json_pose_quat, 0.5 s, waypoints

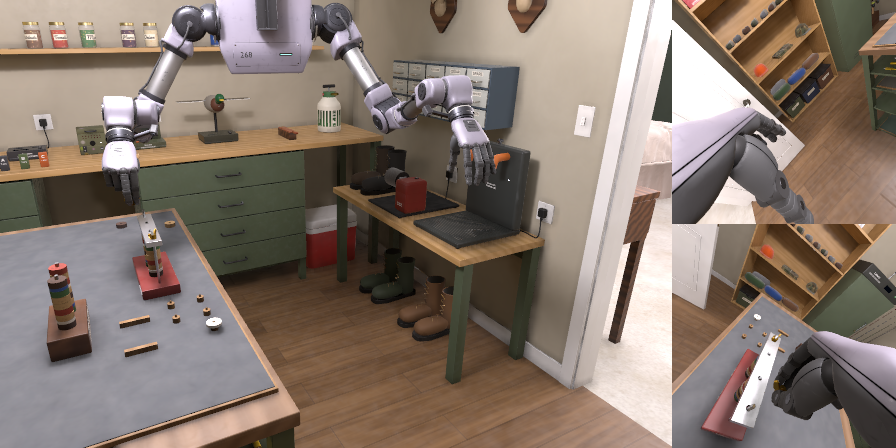R 467 -384 211, 0 0 -100, 100 8 0, 5, tips 16 35 124, 21 54 125, 5 56 126, -12 43 56, -28 40 51. L 591 425 253, 0 0 -100, -100 0 0, 96, tips 15 12 123, 26 -105 124, 5 -106 125, -16 -106 122, -40 -102 103. Base. Camera 1696 -173 584, -91 22 -36, 24 97 0
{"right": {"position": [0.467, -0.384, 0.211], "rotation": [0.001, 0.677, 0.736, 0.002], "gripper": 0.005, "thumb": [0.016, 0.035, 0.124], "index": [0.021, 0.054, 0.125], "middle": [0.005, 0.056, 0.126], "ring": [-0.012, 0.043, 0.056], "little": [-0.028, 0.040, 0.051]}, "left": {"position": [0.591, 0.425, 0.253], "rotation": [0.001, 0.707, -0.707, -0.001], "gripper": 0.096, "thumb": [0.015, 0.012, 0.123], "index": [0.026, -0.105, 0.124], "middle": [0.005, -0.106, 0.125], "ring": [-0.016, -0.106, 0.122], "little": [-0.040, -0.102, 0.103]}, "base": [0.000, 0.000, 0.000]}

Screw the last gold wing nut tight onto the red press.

{"right": {"position": [0.469, -0.384, 0.212], "rotation": [0.001, 0.677, 0.736, 0.001], "gripper": 0.000, "thumb": [0.016, 0.048, 0.120], "index": [0.021, 0.049, 0.123], "middle": [0.005, 0.047, 0.121], "little": [-0.027, 0.040, 0.051]}, "left": {"position": [0.592, 0.425, 0.254], "rotation": [0.000, 0.707, -0.707, 0.001]}, "base": [-0.014, 0.007, -0.026]}
